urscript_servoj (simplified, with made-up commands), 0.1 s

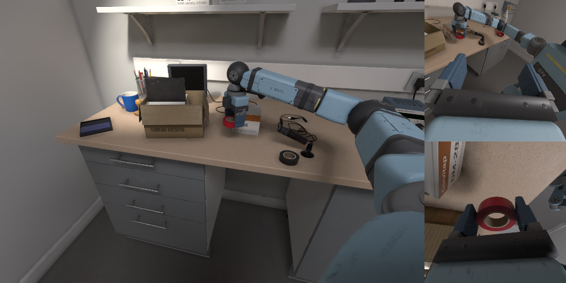R joints 70 71 -61 90 -96 99 125, 582 -579 1085, 1 2 -100, -95 30 0, 66. L joints 62 12 -25 96 -64 78 -25, 545 32 1360, -33 -94 -8, -94 32 13, 94. Torso joints 318. Camera 133 -60 1410, 63 -57 -53, -67 -74 0
right: servoj([1.2268, 1.2369, -1.0694, 1.5670, -1.6704, 1.7335, 2.1738])
right: rq_move(76)
left: servoj([1.0878, 0.2083, -0.4343, 1.6758, -1.1191, 1.3642, -0.4399])
left: rq_move(0)
set_torso([0.318])

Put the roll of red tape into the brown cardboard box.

right: servoj([1.3222, 1.1080, -1.0516, 1.4349, -1.7132, 1.8334, 2.2725])
right: rq_move(84)
